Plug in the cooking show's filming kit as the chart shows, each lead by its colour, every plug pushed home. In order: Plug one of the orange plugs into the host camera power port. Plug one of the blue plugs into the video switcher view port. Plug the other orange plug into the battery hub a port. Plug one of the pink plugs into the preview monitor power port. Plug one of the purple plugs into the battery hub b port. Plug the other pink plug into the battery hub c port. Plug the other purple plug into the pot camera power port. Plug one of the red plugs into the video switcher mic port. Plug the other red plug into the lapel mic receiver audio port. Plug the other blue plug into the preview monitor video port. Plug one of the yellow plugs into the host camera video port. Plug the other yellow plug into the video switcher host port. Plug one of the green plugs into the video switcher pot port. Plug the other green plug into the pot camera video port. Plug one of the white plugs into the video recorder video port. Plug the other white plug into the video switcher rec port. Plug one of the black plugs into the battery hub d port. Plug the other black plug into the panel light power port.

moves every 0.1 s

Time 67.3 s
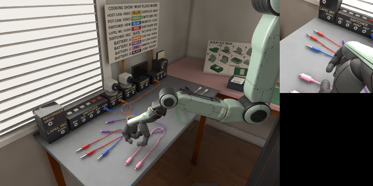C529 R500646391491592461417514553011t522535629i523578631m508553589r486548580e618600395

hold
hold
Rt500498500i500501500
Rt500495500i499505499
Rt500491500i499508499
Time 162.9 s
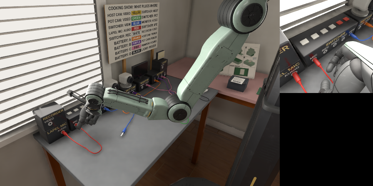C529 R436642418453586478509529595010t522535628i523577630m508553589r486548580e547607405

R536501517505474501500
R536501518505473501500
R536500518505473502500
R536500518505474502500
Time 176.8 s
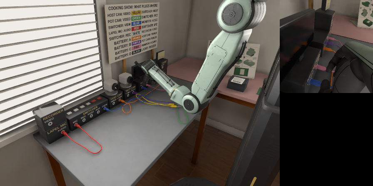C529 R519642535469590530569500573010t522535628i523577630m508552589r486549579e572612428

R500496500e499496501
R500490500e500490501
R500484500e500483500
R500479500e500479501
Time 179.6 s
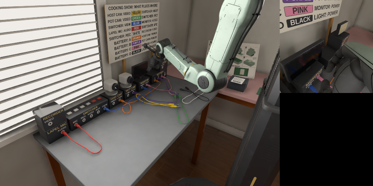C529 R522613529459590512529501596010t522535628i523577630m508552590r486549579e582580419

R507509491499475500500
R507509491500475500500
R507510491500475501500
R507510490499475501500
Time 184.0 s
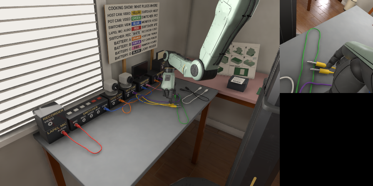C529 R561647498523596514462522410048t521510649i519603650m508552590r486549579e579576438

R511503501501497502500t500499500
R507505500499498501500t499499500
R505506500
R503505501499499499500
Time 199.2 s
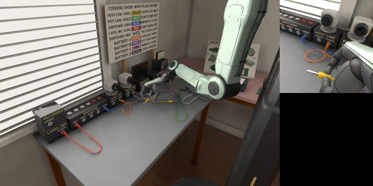C529 R516642477478590462421506561000t522542628i525567630m508554576r486552567e589581405

R481500495501522496500
R482500495501520496500
R483501495502519497500
R483501496502518498500
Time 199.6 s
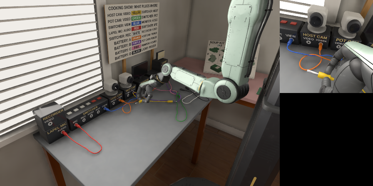C529 R508643475473592471445510583000t522542628i525567630m508554576r486552567e594580399

R484500496501517498500
R484500496502516499500
R484501496503516499500
R485501496503517500500
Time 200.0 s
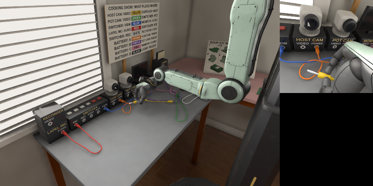C529 R501643474469593482469508595000t522542628i525567630m508554576r486552567e596580400

R485501495503517501500
R485502495503516501500
R485502496503517501500
R485502496504518501500
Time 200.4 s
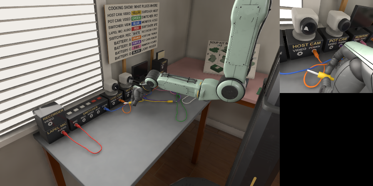C529 R494644472465593495494503600000t522542628i525567630m508554576r486552567e595581404

R484503496504518502500
R483505496504520502500
R483506496505521502500
R483509498505523502500
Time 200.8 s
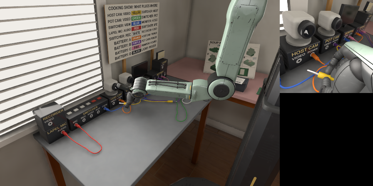C529 R487646471463592513525496597000t522542628i525567631m508554576r486552567e585581408

R484513500504525502500
R486514503504523501500
R488514505503521500500
R491511506501515500500
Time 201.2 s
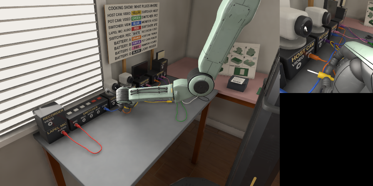C529 R480652473469589532557491581000t522542628i525567631m508554576r486552567e564578412

R492506506500508499500
R495503504500503499500t503520489i504481487
Rt503523487i504479486
Rt503521489i504480488
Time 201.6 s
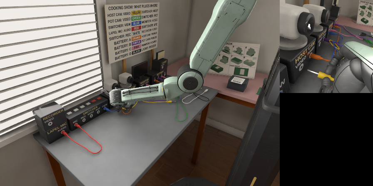C529 R478654475472589535563490577000t522542628i525567631m508554576r486552567e556575414

R500500500t502517492i503484491m500501498r500501499
Rt502513494i503487493
R497499503498502498500t502511495i502488494
R494498506496504495500t502512494m500500501
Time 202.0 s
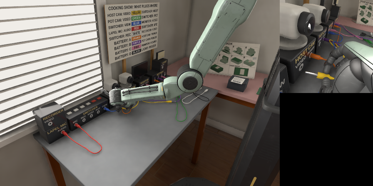C529 R478653475473590534564490576000t522541629i530566631m508555574r486553566e555575414

R492498507496504495500t502513493r500499501
R493499506t502513494i501488493
R494500505t502512494
R496500504
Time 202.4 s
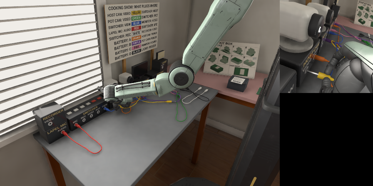C529 R475653478479592532566490574000t521542629i525567632m508555575r486552567e548572417

R496499503t502513494
R494499504t503515492i502485491
Rt503517491i503483490
R498500501t503519490i503481488
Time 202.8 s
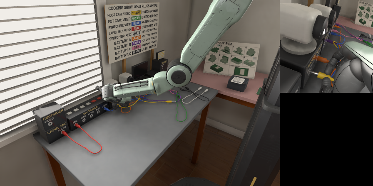C529 R474653480479592532566490574000t521542629i525567632m508555575r486552567e545571417

Rt503518491i503483489
Rt503520490i504481488
Rt503518491i504483489
R498500501501500501500t502513493i502486492m500500499r500501499
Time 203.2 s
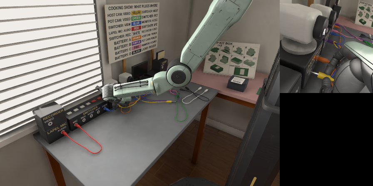C529 R474653479479592532566490575000t521542629i524567632m508555575r486552567e545571418

R496500503502500502500t503513494
R495500504503500503500
R494499504503499504500t503515492i503485491m500500501r500500501
R493499505502499503500t504518491i504482489
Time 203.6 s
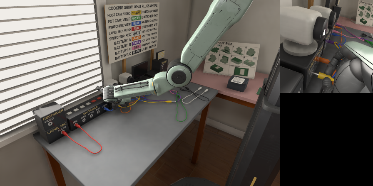C529 R472653481475590535566490575000t521542629i525567632m508555575r486553566e546571417

R493500506t504520489i504480487r500499501
R492500506t504522487i503478485
R492500506t506524486i505477484
R490499508i505476483
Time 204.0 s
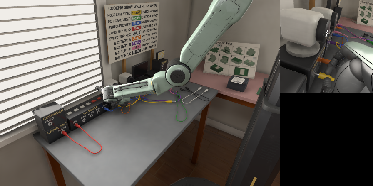C529 R471653482474590536566489575000t519543629i525567632m508555575r486552567e544570418

R490499509
R489499509
R490499508
R492499507
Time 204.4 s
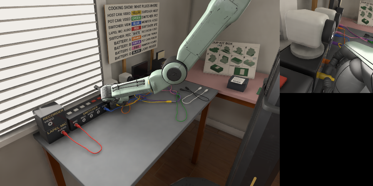C529 R469653483474590536566489574000t519543629i525567632m508555575r486552567e541568419

hold
R494499505
R496500503
R497500503
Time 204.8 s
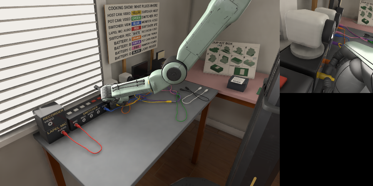C529 R469653483474590536566490574000t519543629i525567632m508555575r486552567e541568419

hold
hold
R498500502t504516492i503483490
R499500501t501504498i501496498
Rt500499500i500501500
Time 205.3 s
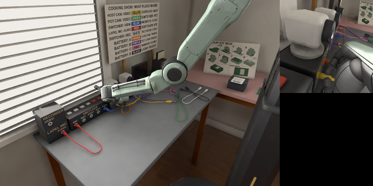C529 R469653483474590536566490575000t520542629i525567632m508555575r486552567e542569419

R500501501
R500501501t500499500i500501500
R500500501500500500500t500499500i500501500
R500496500t500496500i499504500
R501492499500499500500t502492500i499510499m500499505r500498504
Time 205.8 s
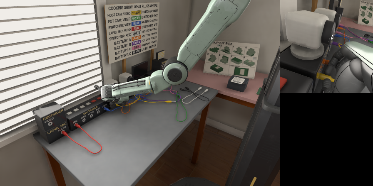C529 R469652483474590536566490575004t519539629i525570632m508555575r486552567e542569419

R503487498500496501500i499509499m500499507r500499506
R506485497499492501500t502497500i499505499m500500507r500499508
R508486496499487500500t501501500m500500507r500499507
R509488496499482500500t501503500m500499506r500499506
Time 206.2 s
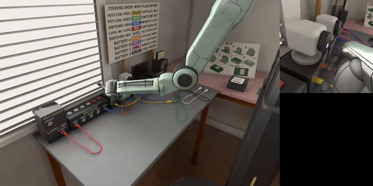C529 R471646482469590531556491582013t521534629i523578631m508554584r486550576e554575416

R511490497498479500500i500499500m500499505r500499504
R515492499497475499500m500500502
R517494501497474499500m500500502
R516496503497476500500
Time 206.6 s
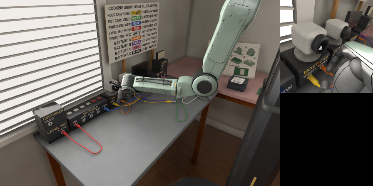C529 R476642481463592514523495597010t522536629i523577631m508553588r486549579e575580413

R515498504497478500500
R514499504498480499500
R513500504498481499500
R513500504498482499500
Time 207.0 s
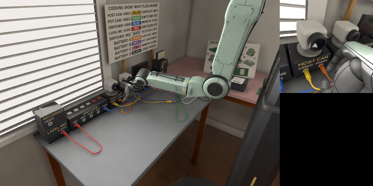C529 R483642482462593497490499600010t522536629i523577631m508553589r486549580e585581410

R513500505499483499500
R513501505500483499500
R512501505500482500500
R511500505499482500500
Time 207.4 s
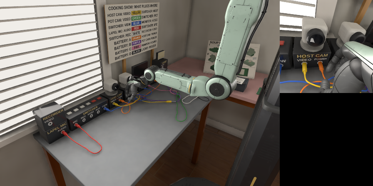C529 R488642483465593486464501593010t522536629i523577631m508553589r486549580e587581408

R512500505499483499500
R512501505500482499500
R512501505500481500500
R512500505499480500500
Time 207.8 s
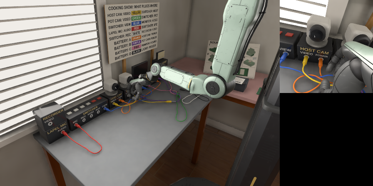C529 R494642485471593476439501579010t522536629i523577631m508553589r486549580e586581411

R513501505499478501500
R515501506499476501500
R516501506499474501500
R516501506500473501500
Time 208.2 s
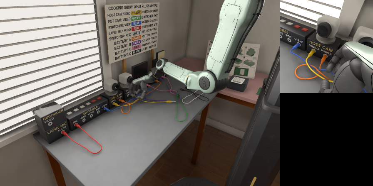C529 R501642487480592466415501552010t522536629i523577631m508553589r486549580e582580420

R516501506500472501500
R516501506499472500500
R516501506499472500500
R516500506500471500500
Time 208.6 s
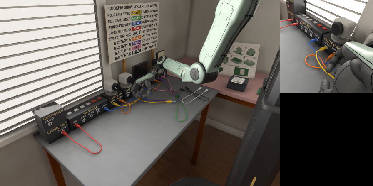C529 R508643489494592461401498512010t522536629i523577631m508553589r486549580e576576435

R516500505500471499500
R516501505501471498500
R516501505501471498500
R517500505501471498500
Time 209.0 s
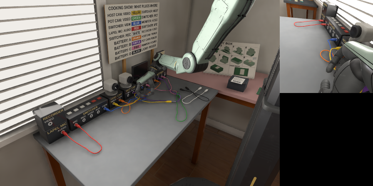C529 R516643492511592463405498468010t522536629i523577631m508553589r486549580e570569451

R517500504501472497500
R517501504501472497500
R517501504502471497500
R517500504502471497500
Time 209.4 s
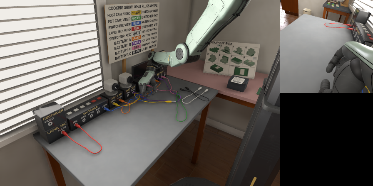C529 R525643495526593474427501431010t522536629i523577631m508553589r486549580e563562461

R517500503502471498500
R517501503502471498500
R517503503501471497500
R517503504501471497500
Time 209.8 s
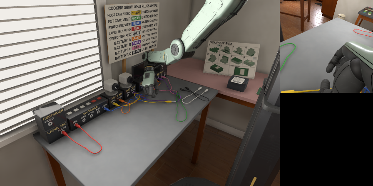C529 R533644497536593489464503407010t522536629i523577631m508553589r486549580e557557464

R517503504501473497500
R516504502501475498500
R513505501501479498500
R510505501502486498500
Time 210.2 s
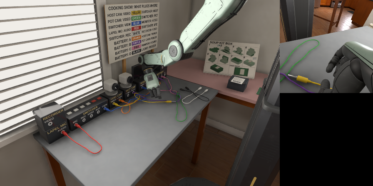C529 R540646499538592504500504400010t522536629i523577631m508553589r486549580e555559461

R506504501502492499500
R503503500501496499500
hold
hold
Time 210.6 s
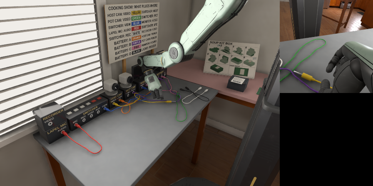C529 R541647499538592508508505400010t522536629i523577631m508553589r486549580e555560459

R508503500501500498500
R516508501501501496500
R521515501502501495500
R522519502504501494500
